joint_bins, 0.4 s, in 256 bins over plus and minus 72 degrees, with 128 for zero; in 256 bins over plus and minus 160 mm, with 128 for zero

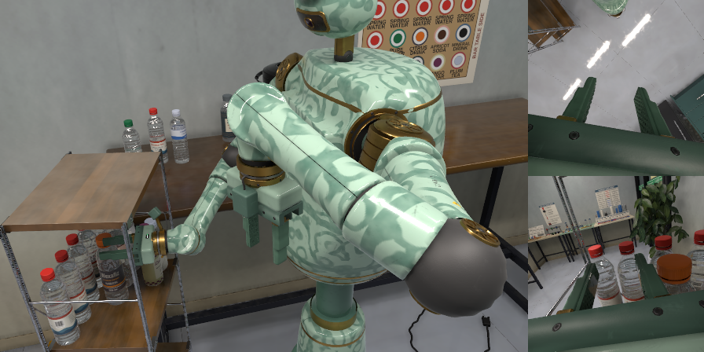R joints 30 25 -70 75 -47 -69 -46, 563 -174 1151, 100 -8 2, -9 -100 2, 47. L joints 103 75 -76 140 -115 132 -132, 252 290 1429, -1 1 -100, -47 88 1, 50. Torso joints 643. Base. Camera 379 815 1839, -21 -86 -47, -97 25 -3

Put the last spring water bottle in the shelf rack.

108 157 130 163 124 115 136 110 128 129 128 128 128 128 128 116 128 128 128 128
